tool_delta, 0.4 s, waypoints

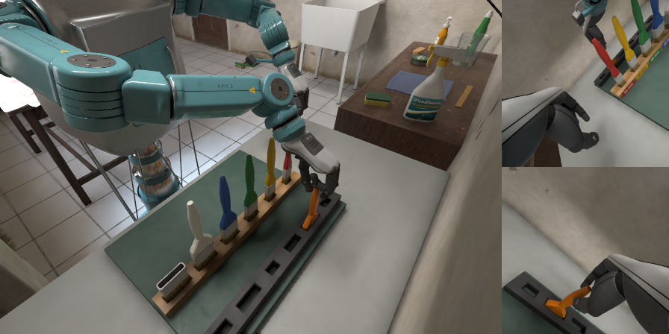R 130 414 384, 7 100 -5, 74 -8 -67, 9, tips 15 30 124, 15 64 125, 6 44 74. L 113 404 692, 0 100 0, -65 0 76, 14, tips 15 -26 124, 15 -68 125, 6 -43 74. Base. Camera 562, -2 67 75, 100 3 0

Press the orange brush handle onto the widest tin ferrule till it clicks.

R499500501500500500491t500506500i501492500m500500500 L500500500500500500501t500500500i500500500m500500500
